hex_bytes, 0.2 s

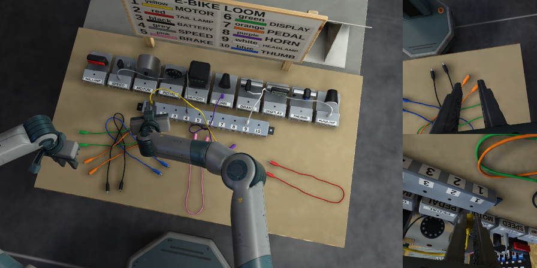R -197 1416 430, -9 71 69, -99 0 -12, 11. L -437 1276 193, -3 98 -18, -98 1 19, 29. Base. Camera 2308, -1 98 22, 100 1 0

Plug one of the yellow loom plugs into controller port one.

8077FF8057FB7F87FDFFF800800800800800800C6F800800800
